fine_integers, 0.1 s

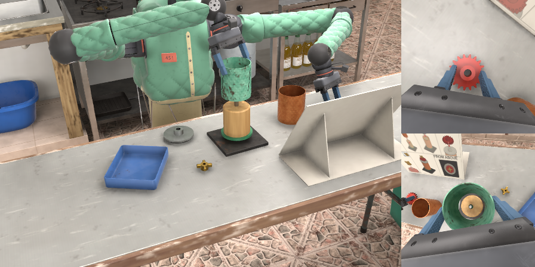R 684 121 292, 41 25 -88, 51 -86 0, 104. L 583 546 31, 36 22 -91, 51 -86 0, 52. Camera 2121 -262 919, -85 15 -51, 20 98 -5
68409,12136,29171,-28138,-7751,-7231,10436,58280,54607,3090,-28531,-7868,-6309,5241

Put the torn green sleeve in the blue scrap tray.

68404,12110,33746,-28128,-7754,-7265,9428,58330,54543,6044,-28558,-7751,-6441,9241
